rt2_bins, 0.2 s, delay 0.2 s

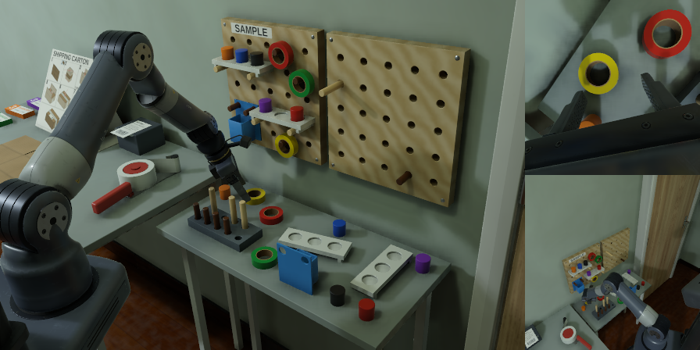R 605 -238 50, 16 -37 -91, -93 -37 -1, 79. Camera -618 -588 793, 85 20 -48, 19 -98 -8

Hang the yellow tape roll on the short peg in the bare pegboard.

0 133 125 127 121 126 135 71
